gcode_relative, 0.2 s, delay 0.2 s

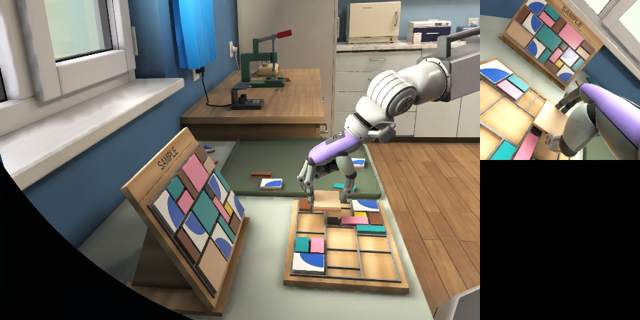R 684 305 847, 0 0 -100, 100 -10 0, 47, tips 15 15 122, 24 76 123, 7 76 123, -8 29 64, -17 31 56. Base. Camera 777 1093 1205, 9 -94 -33, -100 -8 -4

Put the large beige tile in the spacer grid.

G91 G1 X-20.2 Y48.8 Z-5.6 A0.0 B0.0 C0.0 S31.6
